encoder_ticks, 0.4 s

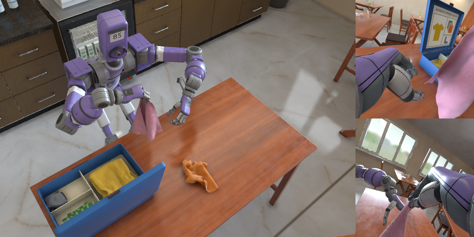R joints 125 40 -41 91 116 -69 -8, 516 -50 406, 3 60 -80, 33 75 57, 0, tips 13 41 126, 22 50 126, 3 48 127, -13 47 122. L joints 122 58 -75 105 111 -44 35, 552 77 201, -22 -71 -67, -94 33 -4, 40, tips 15 -19 125, 21 -74 125, 4 -74 126, -12 -75 121. Torso joints 262. Base. Camera 1401 -586 1486, -49 41 -77, 61 79 3
3468,2506,1582,3089,3372,1262,1959,0,13,41,126,22,50,126,3,48,127,-13,47,122,3430,2711,1191,3238,3315,1544,2449,40,15,-19,125,21,-74,125,4,-74,126,-12,-75,121,262,0,0,2048

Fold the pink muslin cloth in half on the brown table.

3472,2426,1612,2939,3470,1127,1804,0,17,57,120,20,40,122,4,43,124,-13,48,122,3437,2671,1191,3206,3322,1522,2459,40,15,-19,125,21,-74,125,4,-74,126,-12,-75,121,262,0,0,2048
